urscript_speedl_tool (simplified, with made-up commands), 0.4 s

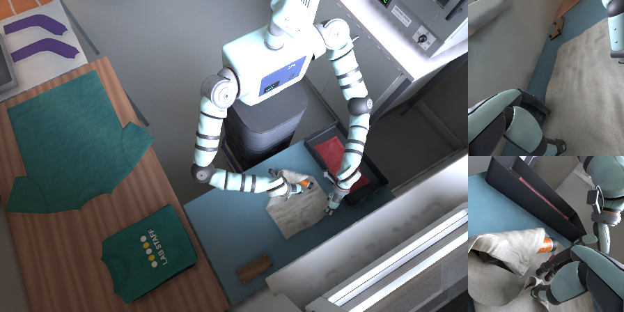R 225 1237 270, 0 100 0, 100 0 6, 19, tips 13 26 105, 21 55 108, 3 59 107. L 380 1239 207, 0 100 0, 28 0 96, 42, tips 13 -12 104, 18 -68 106, 3 -66 105. Base. Camera 1258, -3 94 34, 100 3 0

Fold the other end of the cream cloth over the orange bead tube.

right: speedl(in_tool([0.001, -0.008, -0.091, 0.00, 0.00, 0.02]), a=5)
right: rq_move(44)
right: set_thumb([0.001, -0.008, -0.002])
right: set_index([-0.007, 0.008, -0.003])
right: set_middle([0.002, 0.003, -0.003])
left: speedl(in_tool([0.001, 0.004, 0.020, 0.01, 0.00, 0.02]), a=5)
left: rq_move(166)
left: set_thumb([0.000, -0.007, 0.000])
left: set_index([0.000, 0.017, 0.000])
left: set_middle([0.000, 0.015, 0.000])
set_base([0.000, 0.000, 0.000])
